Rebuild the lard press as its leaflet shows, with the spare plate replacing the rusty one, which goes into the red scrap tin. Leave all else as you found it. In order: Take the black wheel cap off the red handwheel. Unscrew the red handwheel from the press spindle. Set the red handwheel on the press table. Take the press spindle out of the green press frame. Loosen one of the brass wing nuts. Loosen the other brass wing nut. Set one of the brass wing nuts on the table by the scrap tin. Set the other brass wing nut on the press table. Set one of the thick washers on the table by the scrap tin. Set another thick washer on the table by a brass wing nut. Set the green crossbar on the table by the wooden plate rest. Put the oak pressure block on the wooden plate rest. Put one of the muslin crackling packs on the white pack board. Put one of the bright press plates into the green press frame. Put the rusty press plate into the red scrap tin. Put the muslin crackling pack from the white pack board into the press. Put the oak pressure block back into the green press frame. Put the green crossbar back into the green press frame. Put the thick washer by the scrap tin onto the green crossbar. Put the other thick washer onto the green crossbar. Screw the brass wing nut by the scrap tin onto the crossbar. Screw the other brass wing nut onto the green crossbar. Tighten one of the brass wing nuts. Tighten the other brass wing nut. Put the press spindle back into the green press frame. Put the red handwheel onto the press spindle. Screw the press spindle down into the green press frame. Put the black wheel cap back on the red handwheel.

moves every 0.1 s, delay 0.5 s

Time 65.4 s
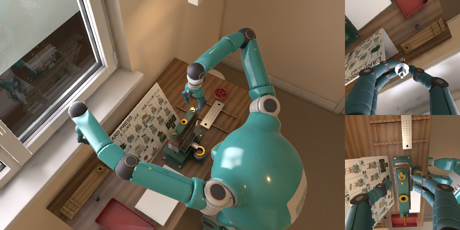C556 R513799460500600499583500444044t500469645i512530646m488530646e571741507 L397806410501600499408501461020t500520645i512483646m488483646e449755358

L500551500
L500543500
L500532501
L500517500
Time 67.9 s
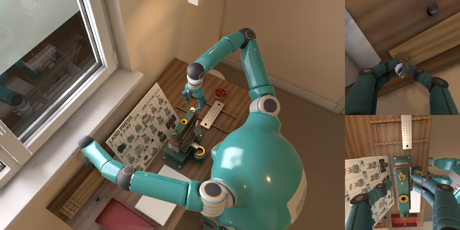C556 R513799460500600499583500444044t500469645i512530646m488530646e571741507 L393861406501600500410501455020t500520645i512483646m488483646e447782359

L500486500t500504500i500496500m500496500
L500470500t500505500i500494500m500492500
L501457500t500503500m500494500
L500450499
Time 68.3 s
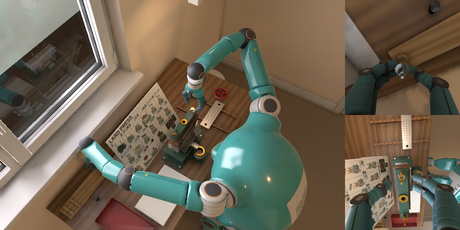C556 R513799460500600499583500444044t500469645i512530646m488530646e571741507 L393862406501600500410501456024t500522645i512481646m488482647e447783359

L500446499
L501446500
L502446501500505500500i500500501
L504447501500510500500
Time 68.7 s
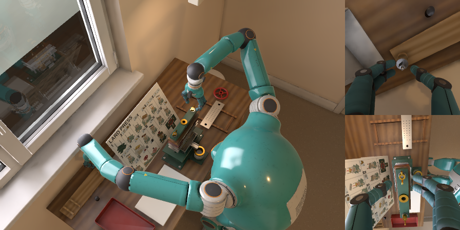C556 R513799459500600499583500444044t500469645i512530646m488530646e571741507 L393851406500600500410500456035t500527645i512475646m488475647e446776357

L508448501500512500500
L512451502500512499500t500504500i500496500m500496500
L516463502499511499500
L522476504499509500500
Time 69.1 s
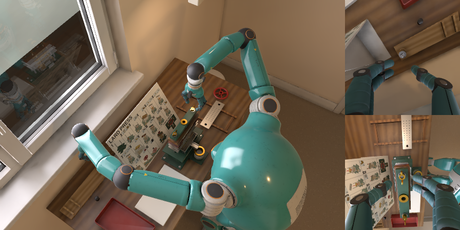C556 R513799460500600499583500444044t500469645i512530646m488530646e571741507 L394827407500600500409500458036t500527645i512474646m488474647e446764354

L534484506500510500500
L544487508500511499500e504482480
L550490508500512499500
L552492509500512499500
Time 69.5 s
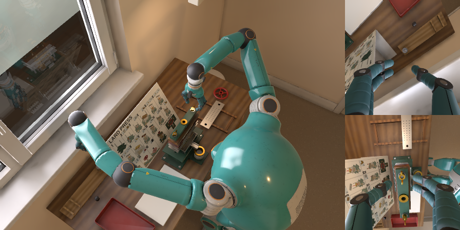C556 R513799460500600499583500444044t500469645i512530646m488530646e571741507 L399807407501600500403500475042t500530646i512472647m488471647e448754352

L553493510500513499500
L553494510500513499500
L551493510500513499500
L551492509500513499500
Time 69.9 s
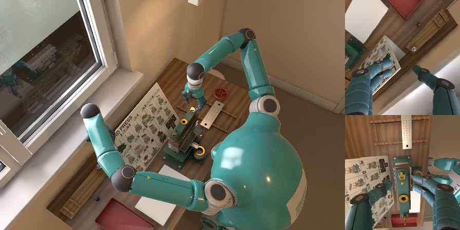C556 R513799459500600499583500444044t500469645i512530646m488530646e570741507 L416801410500600500400500491044t500531646i512470647m488470647e449747345

L553493509501513499500
L553493510501512499500
L552493510500512499500
L552493510500513499500
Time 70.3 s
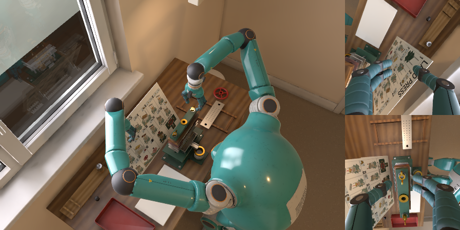C556 R513799460500600499583500444044t500469645i512530646m488530646e571741507 L439798415500600500401500510044t500531646i512470647m488470647e451743342

L552493510500513500500e509487518
L551495509500512500500e510487520
L547501508500512499500e508493521
L539508507500510499500e506498520
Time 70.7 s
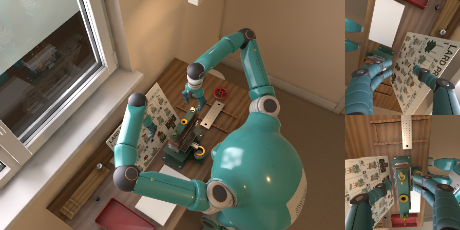C556 R513799459500600499583500444044t500469645i512530646m488530646e571741507 L462795419500600501404500529044t500531646i512470647m488470647e453739345

L524514505500507499500
L511518502500504500500
L503513500
hold
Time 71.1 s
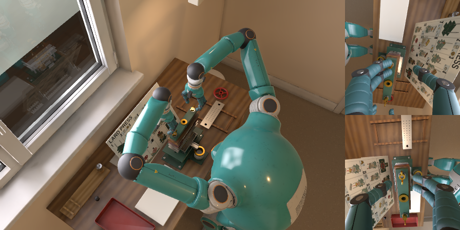C556 R513799460500600499583500444044t500469645i512530646m488530646e571741507 L484793423500600501411500546044t500531646i512470647m488470647e457735354

hold
R504508498499500500500 L504508497
R507516496 L508516495500501499500
R506519497 L507519496
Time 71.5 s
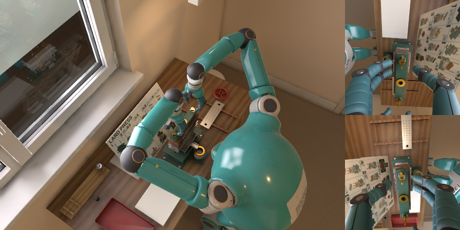C556 R513799460500600499583500444044t500469645i512530646m488530646e571741507 L491799424500600500415500553044t500531645i512470647m488470647e457736359

R502516498 L502516498
R499509494 L498510495
R498502490 L498504489
R500499487 L500500487
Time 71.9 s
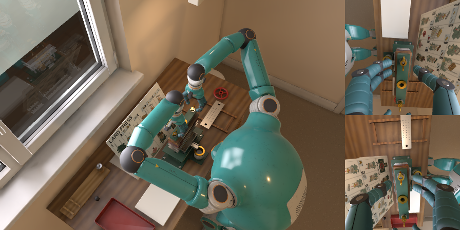C556 R514802459500600498583499444044t500469645i512530646m488530646e571742508 L493802423501600501415501553044t500531645i512470647m488470647e456737359

R503500487 L504500487
R507500490 L507500490
R511500492 L511500492500500500500
R516500496 L516500496
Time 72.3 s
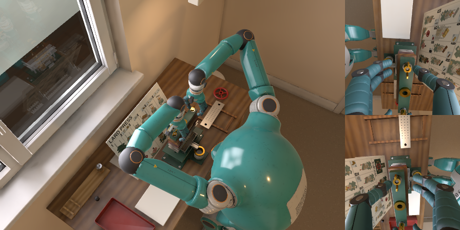C556 R515806456500600498583499444044t500469645i512530646m488530646e569743508 L493807421501600500415501553044t500531645i512470647m488470647e455739357

R520500501 L520500502t500497500
R518500511t500505499 L518499511500500500500t500496500
R513500520 L513499521t500495499e509496521
R502501524e517502504 L502499525
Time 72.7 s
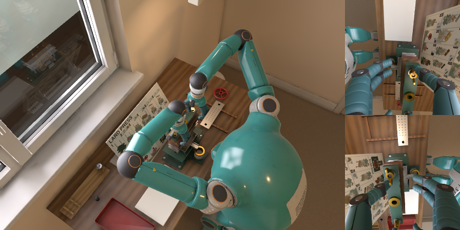C556 R517806452499600498583500444046t500466646i512530646m488530646e568743507 L495807416501600501415500553047t500534646i512470647m488470647e455738355

R491501521 L491500521
R481500511 L481501511t500503501
R478500501t500496501 L477501500t500505501
R481500491t500495501 L481500490t500506501
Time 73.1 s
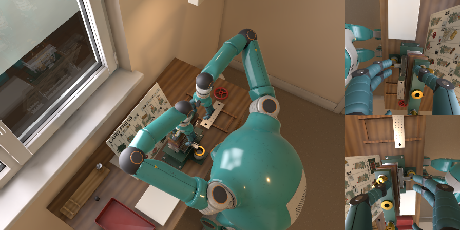C556 R523806454499600498584500445042t500471645i512530646m488530646e575743509 L501807419501600501415500552042t500529645i512470647m488470647e457737361

R487500483t500494502 L488500482t500505501
R498500479 L499500479t500504501
R508499480t500498501 L508499480
R517499488 L517499489
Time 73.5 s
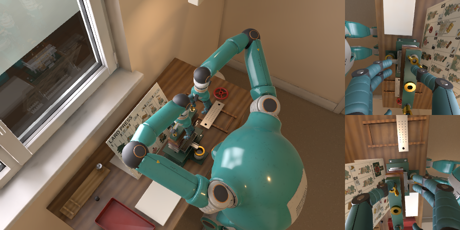C556 R518806460500600498583499444039t500473644i512530646m488530646e574744509 L496807425501600501415501553041t500528645i512470647m488470647e457738362

R521500497t500503499 L521500498t500497500
R519500508t500505499 L520500509t500495499
R516500518t500506499 L515499518
R507501525t500505499 L506499526t500496499
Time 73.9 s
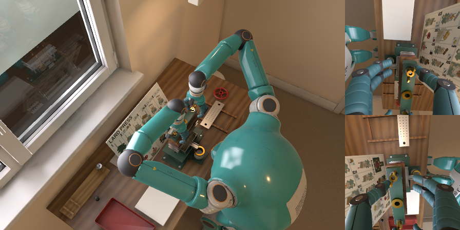C556 R516806453500600499583499444048t500465647i512530646m488530646e567743507 L494807417501600501415500553048t500535646i512470647m488470647e455738355

R496501524e510502502 L495500525
R484501515e497500499 L484501515
R477500505t500497500 L477501503t500503501
R479500494t500496501 L479500493t500504501
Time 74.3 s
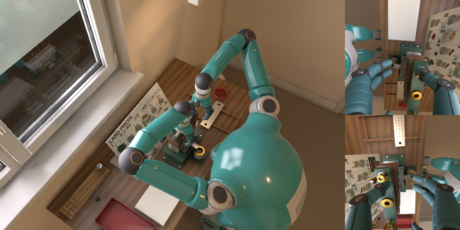C556 R523806453499600498584500445044t500469646i512530646m488530646e574743509 L501806418501600501415500552044t500531645i512470647m488470647e457737360

R485500485t500495501 L485500485t500505501e494499480
R495499480t500495501 L495500480e496496480
R505499479 L505499479t500502500
R514500485 L515499485
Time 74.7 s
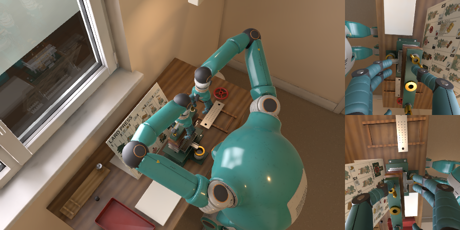C556 R519806460500600498583499444039t500473645i512530646m488530646e575744509 L497806425501600501415501553041t500528645i512470647m488470647e457739362

R520500494t500503499 L521499495
R521500505 L520500506t500496500
R517500515t500506499 L517500515t500495500
R509501524 L509500524t500495500
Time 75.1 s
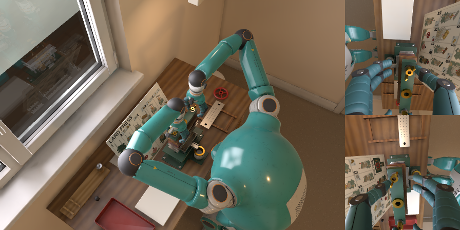C556 R516806453500600499583500444047t500465646i512530646m488530646e568742507 L494806418501600501415500553048t500534646i512470647m488470647e455738355

R498501525t500503500 L498500526
R487501518 L486500518
R479500508t500498501 L478501507t500503500
R478500496t500496501 L478501495t500504500
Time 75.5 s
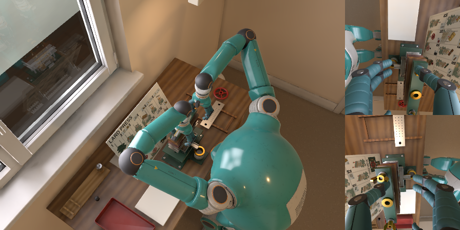C556 R522805452499600498584500445045t500467645i512530646m488530646e574743509 L501806417501600501415500552045t500532646i512470647m488470647e457736359

R482500487t500495501e478494493 L483500487t500505500
R492500481t500495501 L492500481t500504500
R502499479 L502500479t500503500
R512499483 L513500483
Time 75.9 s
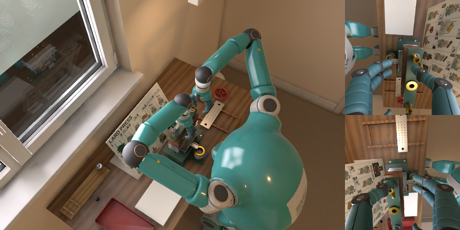C556 R519805460500600498583499444039t500473645i512530646m488530646e575744510 L497806425501600501415500553040t500527645i512470647m488470647e457738363

R519500491 L520499491t500499500
R521500502t500504499 L521499503t500496500e507492512
R519500512t500505499 L518500512t500494500
R511501521t500505499 L511500522
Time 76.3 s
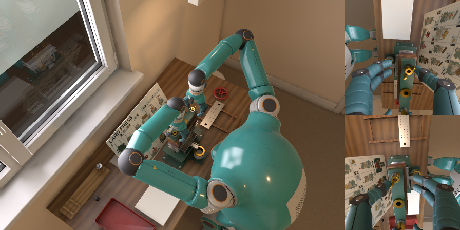C556 R515805454500600499583499444047t500466646i512530646m488530646e568742507 L493806418501600501415500553047t500534645i512470647m488470647e455739355

R502501525t500503500 L502500527t500497500
R490501521 L490500521
R480500512 L480500511t500502500
R478500499t500496501 L477500499t500504501
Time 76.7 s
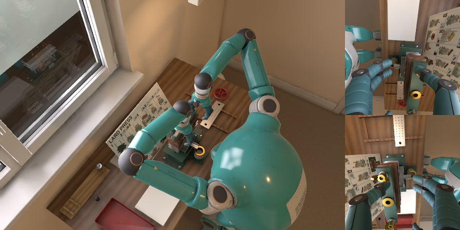C556 R522805452499600499584500445045t500467646i512530646m488530646e573742508 L500806416501600501415500552045t500532645i512470647m488470647e457736358

R481498492t500503501i500496500m500496500 L480499491t500497501i500505500m500505500
R488489492t500499500i500495500m500495500 L488489491
R494480496e498489495 L495480496t500495500i500505500m500505500
R496481502i500495500m500495500 L497480503t500498499i500501500m500501500
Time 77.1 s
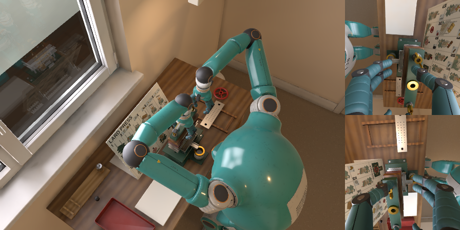C556 R520805460500600498583499445039t500473645i512530646m488530646e576744510 L498806425501600501415500553040t500527645i512470647m488470647e457738363

R495488507500503500500t500505499i500498500m500498500 L495487507500503500500t500492498i500505499m500505499
R495495507500519500500t500519494i500488496m500488496 L496495506500519500500t500492498i500506499m500506499
R498499503500536500500t500504500i500498500m500498500 L498499503500535500500t500497499i500503499m500503499e497507503
R500500500500544500500t500508498i500491498m500491498 L500500500500543500500t500504501i500500501m500500501
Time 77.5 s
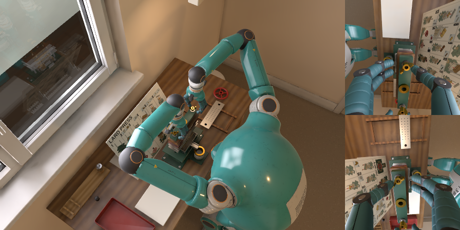C556 R514801458500600498583499444037t500472645i512526646m488526646e571742508 L492801422501600501415501553034t500525646i512474647m488474647e456737357

R501499499500544500500t500494503i500504502m500504502 L501500500500545500500i500499501m500499501
R500500500500545499500 L500501500501545500500
R500500501500542499500e501492496 L500500500501541500500e497508501
R500500500500527500500 L500500500500526500500
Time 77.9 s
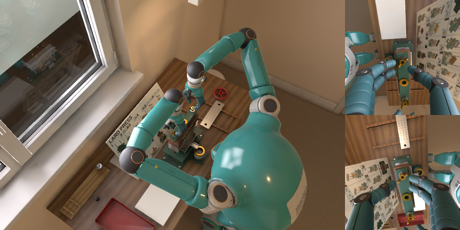C556 R513798460499600498565499424018t500483642i512518645m488518645e571740507 L491798424501600501433500574022t500518644i512479646m488479646e456738358

L500500500500510500500
R500500500500501500500t500499500
hold
R500502500 L500501500500498500500
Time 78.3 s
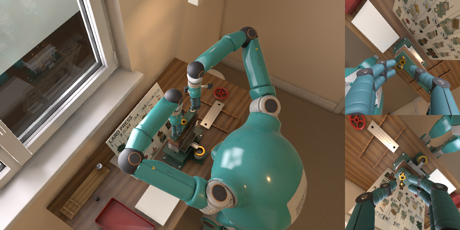C556 R513798460500600498505498400026t500478645i512521646m488521646e572737506 L491798424501600501491499600028t500523645i512478647m488478647e454742359

R500509500500497500500 L500507500500493500500
R500516500500495500500 L500514500500487500500
R500518500500496500500 L499518500500488500500
R500516500 L500518500500493500500
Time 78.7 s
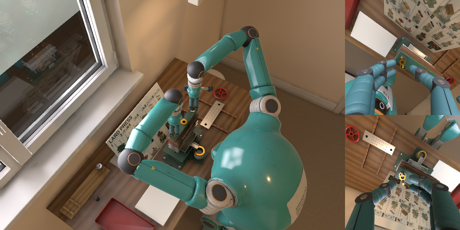C556 R513797460499600498496498400027t500477645i512522646m488522646e572737505 L491798424501600501500499600028t500523645i512478647m488478647e454743360

R500511500 L500514500500497500500
R500507500 L500507499
L500502500
L500501500
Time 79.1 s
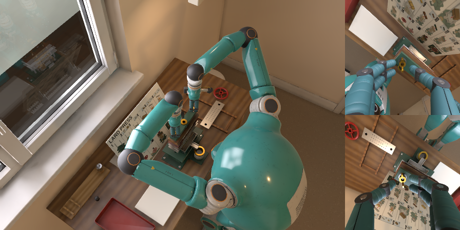C556 R513803460499600498501498400028t500477645i512522646m488522646e571739506 L491803424501600501486499599028t500523645i512478647m488478647e453744360

Rt500504500i500496500m500496500 Lt500496500i500505500m500505500
Rt500505500i500495500m500495500 Lt500495500i500506500m500506500
Ri500495500 Lt500495500i500506500m500506500
Rt500505500i500495500m500495500 Lt500495500i500506500m500506500
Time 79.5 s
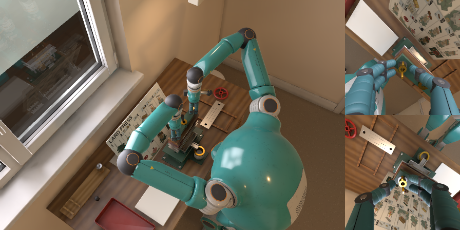C556 R513807460499600498502498400028t500477645i512522646m488522646e571740507 L491807424501600501483499599028t500523645i512478647m488478647e453746360

Rt500505500i500495500m500495500 Lt500495500i500506500m500506500
Ri500495500m500495500 Lt500495500i500506500m500506500
Rt500499500i500495500m500495500 Lt500501500i500506500m500506500
Rt500499500i500495500m500495500 Li500506500m500506500
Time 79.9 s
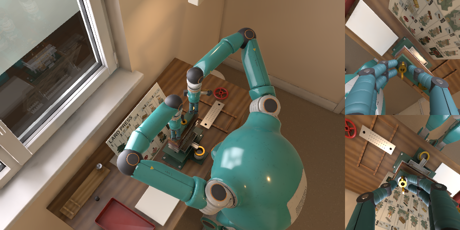C556 R513806460499600498502498400019t500481645i512518647m488518646e571740507 L491807424501600501483499599019t500519645i512483647m488483647e453746360

Ri500495500m500495500 Li500506499m500501499
Rt500501500i500499500m500499500 Lt500490497i500505498m500506497
Rt500508497i500495497m500495497 Lt500482493i500508495m500510495
Rt500516494i500490495m500490495 Li500508495m500511495
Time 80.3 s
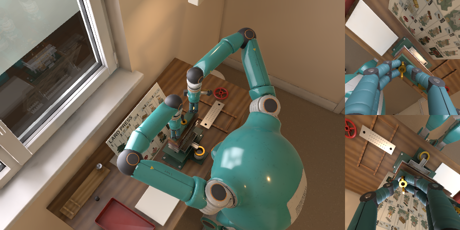C556 R513806460499600498502498400011t500484646i512512647m488512647e571740507 L491807424501600501483499599010t500516646i512489647m488489647e453746360

Rt500519491i500486493m500486493 Lt500485494i500509496
R500499500 L500499500i500510495
R500498500500496500500i500486494m500486494 L500498499500497500500
R500498500500478500500 L500498499500480500500t500486494i500511495
R500498499500458500500e498503501 L500498500500461500500t500484493m500512495e505488498
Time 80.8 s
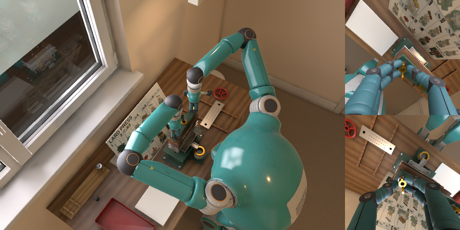C556 R513806460499600498502498400007t500485645i512510646m488510646e571740507 L491807424501600501483499599007t500515645i512492647m488491647e453746360

R500498499500450500500 L500498500499453500500t500483492i500511495m500514494
R500498500500448501500 L500498500499452500500t500482491i500512495m500516493
R501498500500447501500 L500498500500451500500
R501498500500448501500e499504501 L500498500500451501500t500482491m500517492
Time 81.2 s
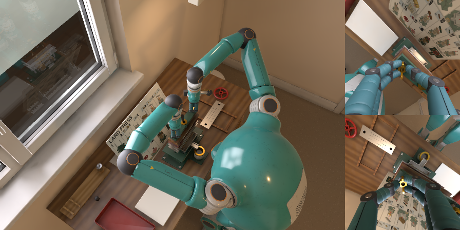C556 R513806460499600498508498400005t500487645i512509646m488509646e571741507 L491807424501600501478499597006t500514645i512492646m488491647e453746360

R501499500500447500500 L500498500500451500500
R501499500500447500500 L500498501500451500500
R500500500500447501500e499505502 L500500500500451500500e507488499
R500500500500447501500 L500500500499451500500
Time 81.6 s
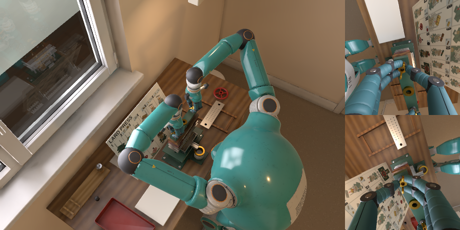C556 R512806460500600498573499432005t500486645i512509646m488508646e570744508 L491807424501600500421501561005t500513645i512493646m488490647e455741359

R500500500500448500500 L500500500500451500500
R500500500500451500500 L499499501500455500500
R500497500500469501500 L499496500500472500500
R500494500 L499494501500490500500
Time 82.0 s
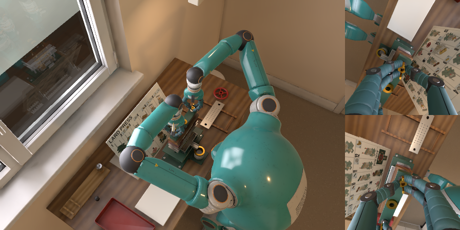C556 R513806460500600499600500504005t500486645i512509646m488508646e569746509 L491806424501600501400501492005t500513645i512493646m488490647e457735359

R500495500500499500500 L500495500
Lt500488495i500508496m500513494
hold
hold
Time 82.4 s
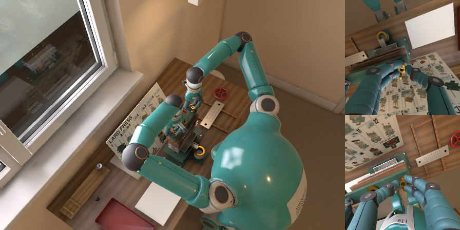C556 R513806460500600499572501570005t500486645i512509646m488508646e569749510 L491806424501600501427501432005t500513645i512493646m488490647e460731358

R500496501 L500496500
R500492501e501493497 L499492500
R500486506500501500500 L494486498500502500500
R501485513500503499500 L488484494500504500500e500495487
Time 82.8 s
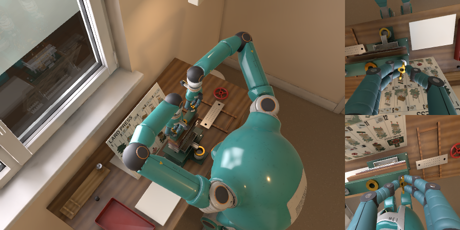C556 R513804460499600499569501572005t500486645i512509646m488508646e569749510 L491805424501600501430501429005t500513645i512493646m488490647e460731358

R503495526500505499500 L476494488500505500500e494501479
R504509537501506499500 L465509483500506500500e488510474
R505520544501507500500 L458520480500507499500
R505526546500507500500 L456525480500508500500
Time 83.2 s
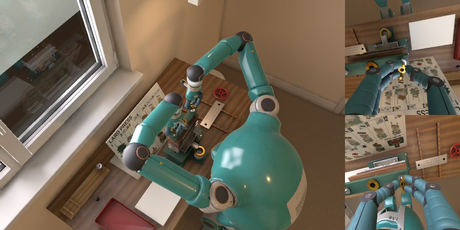C556 R513802460499600499569501572005t500486645i512509646m488508646e570747509 L490802424501600501429501430005t500513645i512493646m488490647e460730357

R505528547500507499500 L456527479500508500500
R505529547501507499500 L457528479500508500500t500487494m500514494
R505530546501508500500 L457529479500507500500t500487495i500507497m500513494
R505530545501508500500 L457529479500507500500
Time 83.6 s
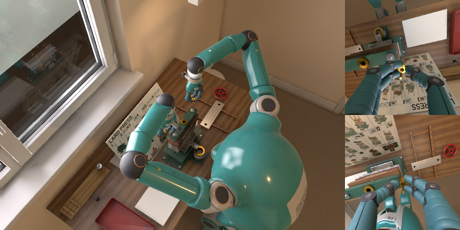C556 R514802473500600499575500566005t500486645i512509646m488508646e579749512 L479802418501600501423502436005t500513645i512493646m488490647e456734346

R505530546501507500500e510509502 L457529479500508500500
R504530546501507500500e506506501 L457529480500508500500
R505530545501508500500 L458530480501508500500e496516488
R505530545501508499500 L459532480501508500500
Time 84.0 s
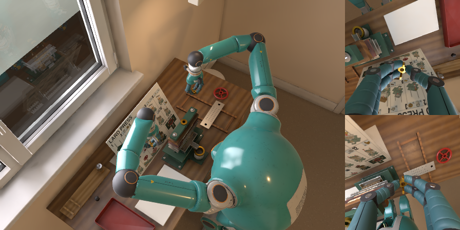C556 R516814494501600499582499558005t500486645i512509646m488508646e588756515 L460814409502600501416502445005t500513645i512493646m488490647e451743335

R505529546501507500500 L460532481501508501500t500486494i500508497m500514494
R505532546501507500500 L463539482500508500500t500484493i500509496m500515493
R504530546501507500500 L465540484500508500500t500486494i500508497m500514494
R504530546501508499500 L468543485500508501500t500485493i500509496m500515493
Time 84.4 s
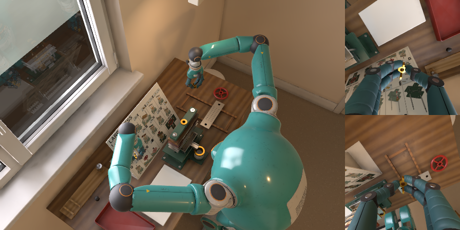C556 R519828514502600500588499548005t500486645i512509646m488508646e591759515 L441827400503600501411503455005t500514645i512493646m488490647e448752328

R504530545501508500500 L471545487501508501500t500483492i500511495m500517492
R505531545501507500500 L475546488501508500500t500482491
R504533542502507500500 L484541492500506500500m500518492e497521509
R503536537502507500500 L492534496500504501500
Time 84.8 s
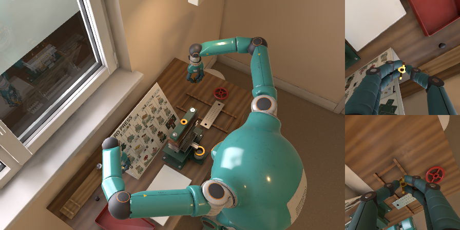C556 R521841534503600500593497538005t500486645i512509646m488508646e589765516 L424842392504600502406504466005t500513645i512493646m488490647e446760326

R502534525501505500500 L498519499
R501529512501503500500 L500506500t500488495i500507497m500514494
R500517503501502500500
hold
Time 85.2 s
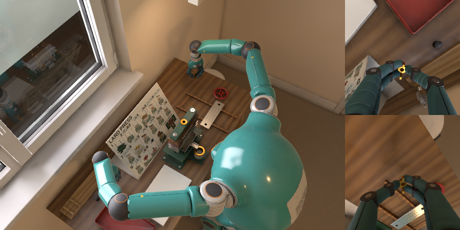C556 R523854554504600501596496527005t500486645i512509646m488508646e581774517 L412862386504600502403504477005t500513645i512493646m488490647e444771329

R499500500
hold
R499501500 L500501500
R499506500 L500506500
